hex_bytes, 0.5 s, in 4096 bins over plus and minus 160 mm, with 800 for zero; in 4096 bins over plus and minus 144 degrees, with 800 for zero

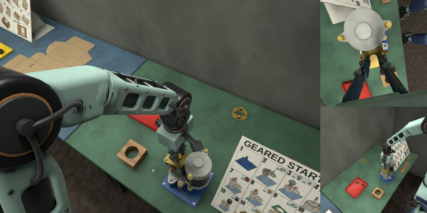R -9 692 333, 1 100 -1, -58 0 -82, 23. Base. Camera 1719, -8 79 61, 100 10 0

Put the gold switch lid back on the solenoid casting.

8017FE827800800800E6B800800800
